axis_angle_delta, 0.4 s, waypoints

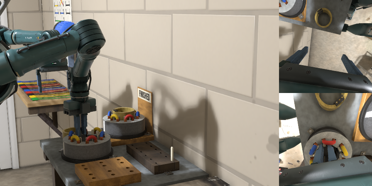R 379 -2 927, -1 1 -100, 97 26 0, 14. L 348 268 1047, 2 1 -100, -100 0 -2, 110. Base. Camera -1 -1438 1367, 39 90 -20, 92 -40 -2

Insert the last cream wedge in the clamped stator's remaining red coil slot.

right position: 0.2 -0.3 3.9; rotation: -0.71 -0.19 0.68 0.9
left position: 0.0 0.0 0.0
base: 0.0 0.0 0.0
